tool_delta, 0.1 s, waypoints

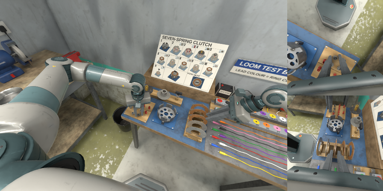R 347 515 318, -45 87 21, 43 0 90, 18. L -31 604 397, 0 100 0, -98 0 -19, 28. Base. Camera 632, 0 74 68, 100 0 0

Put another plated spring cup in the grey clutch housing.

R499501499500500500500 L501499508500501500500 B499500500
